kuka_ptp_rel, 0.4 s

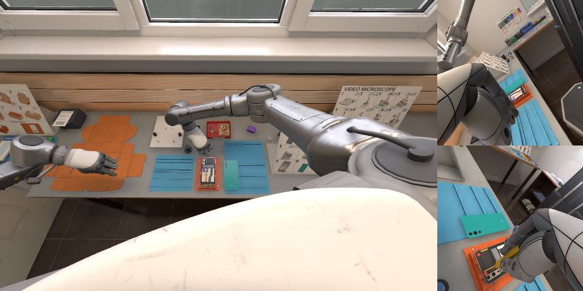R joints 59 19 -80 75 93 -100 -130, 502 -69 125, -4 -3 -100, -94 -33 5, 4, tips 17 42 133, 25 61 135, 7 62 134, -11 36 73. L joints 42 73 -79 87 -35 63 60, 452 302 240, -9 -29 -95, 30 91 -30, 0, tips 23 -48 87, 19 -50 134, 6 -47 80, -11 -44 71. Torso joints 917. Base. Head -18 60. Camera 120 -18 835, 47 -16 -87, -31 -95 0

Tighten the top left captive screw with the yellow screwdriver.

R: PTP_REL {A1 -0.37, A2 -0.67, A3 -0.29, A4 -1.39, A5 -0.53, A6 0.37, A7 -0.82}
R: GRIP(0.0)
